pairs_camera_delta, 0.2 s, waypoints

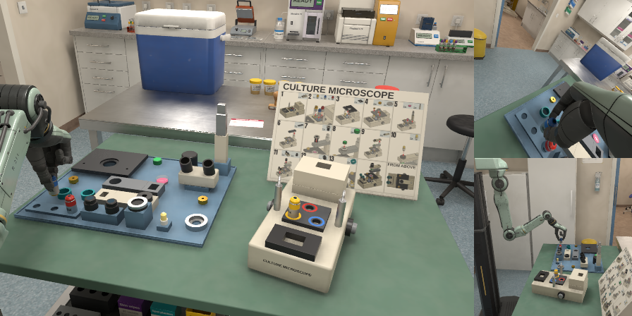R -444 51 892, -3 89 46, -15 -46 88, 7, tips 19 38 149, 21 76 150, 8 53 77, -13 50 69. Camera 561, 3 -89 -45

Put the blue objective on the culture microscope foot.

position x=+37 y=-26 z=-20 rotation rx=-0.2 ry=-0.3 rz=-0.6 grip=-7 thumb thumb_x=+1 thumb_y=+12 thumb_z=-3 index index_x=+2 index_y=-12 index_z=-3 middle middle_x=+0 middle_y=+1 middle_z=-1 ring ring_x=+0 ring_y=+1 ring_z=-1
